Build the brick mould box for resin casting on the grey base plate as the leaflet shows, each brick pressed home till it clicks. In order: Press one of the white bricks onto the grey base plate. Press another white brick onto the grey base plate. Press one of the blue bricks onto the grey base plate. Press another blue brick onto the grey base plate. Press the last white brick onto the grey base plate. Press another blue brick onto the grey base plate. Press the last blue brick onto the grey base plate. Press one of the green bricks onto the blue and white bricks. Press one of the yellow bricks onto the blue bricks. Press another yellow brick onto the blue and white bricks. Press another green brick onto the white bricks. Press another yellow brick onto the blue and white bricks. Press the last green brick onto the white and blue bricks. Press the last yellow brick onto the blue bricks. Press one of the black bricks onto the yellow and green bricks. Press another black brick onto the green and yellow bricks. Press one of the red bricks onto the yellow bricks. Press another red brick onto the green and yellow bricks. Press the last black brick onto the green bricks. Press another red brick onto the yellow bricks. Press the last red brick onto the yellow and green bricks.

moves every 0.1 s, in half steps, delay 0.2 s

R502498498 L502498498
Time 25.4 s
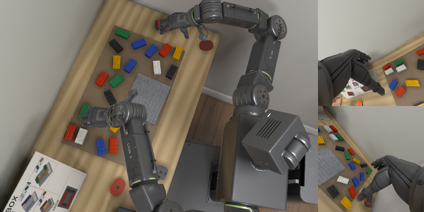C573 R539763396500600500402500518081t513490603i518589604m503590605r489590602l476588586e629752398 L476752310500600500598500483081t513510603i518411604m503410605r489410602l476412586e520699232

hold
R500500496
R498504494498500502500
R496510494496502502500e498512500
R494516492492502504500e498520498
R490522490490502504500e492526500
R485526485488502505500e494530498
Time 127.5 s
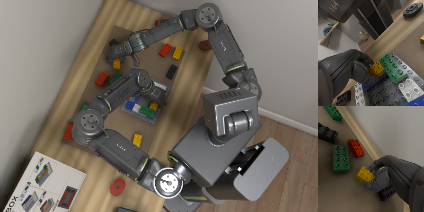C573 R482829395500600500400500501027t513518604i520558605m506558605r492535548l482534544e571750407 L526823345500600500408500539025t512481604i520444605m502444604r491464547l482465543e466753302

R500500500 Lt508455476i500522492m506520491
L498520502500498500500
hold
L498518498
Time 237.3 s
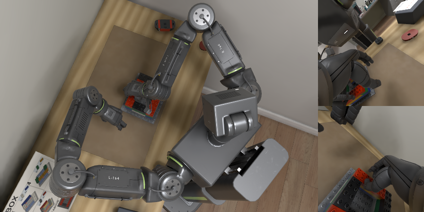C573 R501812348500600500408500539036t514514603i516571608m504554598r492533556l482533550e559737398 L483802317500600500408500540051t513493604i520429606m505429605r492466555l482467550e457733261

Rt500493498i502507498m501510499
hold
hold
R502494500t500510501i500495501m500494500
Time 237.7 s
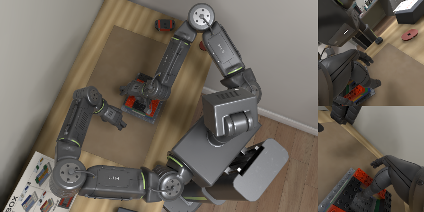C573 R501812348500600500408500539081t513491603i520589605m505589605r492533556l482533550e559737398 L483802317500600500408500540051t513493604i520429606m505429605r492466555l482467550e457733261

R504486502t500516501i500489501m500488500
R512462511t500516501i500488500m500487500
R525444525500502500500t500507500i500489499m500488500
R546442552t500504500i500496500m500495500e585464532
R567458575t500502500m500499500e616476543
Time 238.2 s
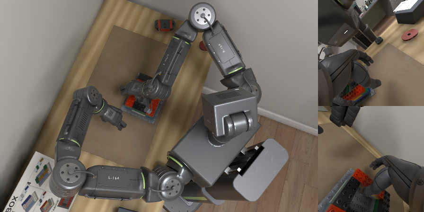C573 R501810349500600500408500539063t513503604i520578606m505579605r492533556l482533550e561736399 L483802317500600500408500540051t513493604i520429606m505429605r492466555l482467550e457733261

R580476592i500497500m500498500e640494549
R585490598i500497500e652510545
R587496600e661520536
R587500600e663528522
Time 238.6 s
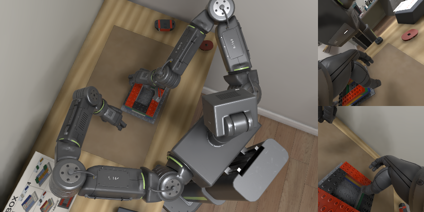C573 R510802360500600500408500540054t513507604i520574605m505574605r492533556l482533550e578731405 L483802317500600500408500540051t513493604i520429606m505429605r492466555l482467550e457733261

R587500600e668538508
R586500596e664554496
R576500584e643562487
R561500567500502500500
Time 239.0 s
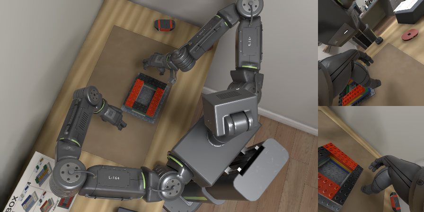C573 R524802377500600500408500540052t513507604i520571605m505572605r492533556l482533550e605736410 L483802317500600500408500540051t513493604i520429606m505429605r492466555l482467550e457733261

R538500542
hold
hold
hold
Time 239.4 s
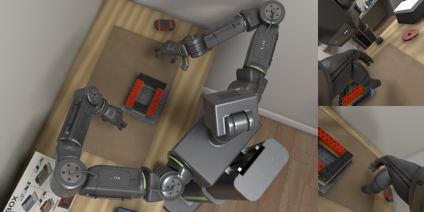C573 R535802390499600500409500541052t513507604i520571605m505572605r492533556l482533550e627745408 L483802318500600500408500540051t513493604i520429606m505429605r492466555l482467550e457733261

hold
hold
hold
hold
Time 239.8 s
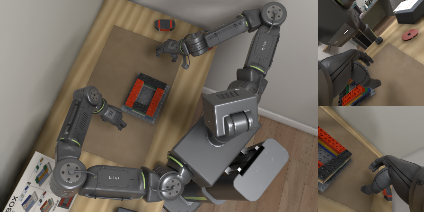C573 R536802390500600500409500541052t513507604i520571605m505572605r492533556l482533550e628745408 L483802317500600500408500540051t513493604i520429606m505429605r492466555l482467550e457733261

R500498498
hold
hold
hold
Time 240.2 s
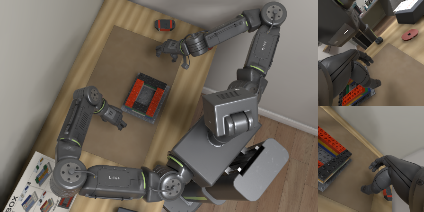C573 R536802390500600500409500541052t513507604i520571605m505572605r492533556l482533550e627745408 L483802317500600500408500540051t513493604i520429606m505429605r492466555l482467550e457733261

hold
hold
hold
hold
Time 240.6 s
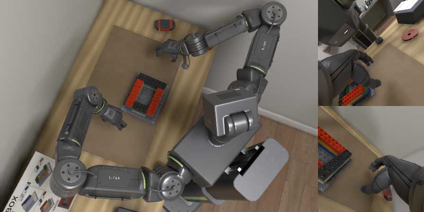C573 R536802390500600500409500541052t513507604i520571605m505572605r492533556l482533550e627745408 L483802317500600500408500540051t513493604i520429606m505429605r492466555l482467550e457733261

done
